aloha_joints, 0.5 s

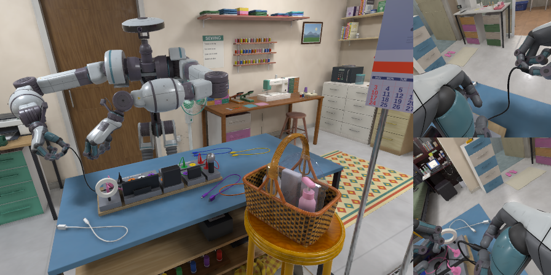R joints 35 82 -31 115 85 -30 67, 636 -354 193, 12 79 -60, 92 -32 -23, 0, tips 25 45 133, 27 69 135, 9 55 79. L joints 99 19 -91 97 66 -54 60, 665 -215 183, -23 -23 -95, -85 51 8, 9, tips 24 -37 134, 26 -79 136, 9 -54 92. Torso joints 519. Base. Camera 1617 83 576, -92 16 -35, 19 98 -4
[1.727, 0.338, -1.586, 1.698, 1.143, -0.948, 1.039, 0.08, 0.024, -0.037, 0.134, 0.026, -0.079, 0.136, 0.009, -0.054, 0.092, 0.607, 1.428, -0.547, 1.999, 1.482, -0.517, 1.165, 0.00, 0.025, 0.045, 0.133, 0.027, 0.069, 0.135, 0.009, 0.055, 0.079, 0.519, 0.000, 0.000, 0.000]

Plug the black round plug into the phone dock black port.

[1.602, 0.308, -1.433, 1.648, 1.226, -0.795, 1.367, 0.08, 0.024, -0.037, 0.133, 0.026, -0.079, 0.136, 0.009, -0.054, 0.093, 0.608, 1.432, -0.545, 2.001, 1.485, -0.515, 1.164, 0.00, 0.025, 0.050, 0.131, 0.028, 0.062, 0.131, 0.009, 0.055, 0.079, 0.518, 0.000, 0.000, 0.000]
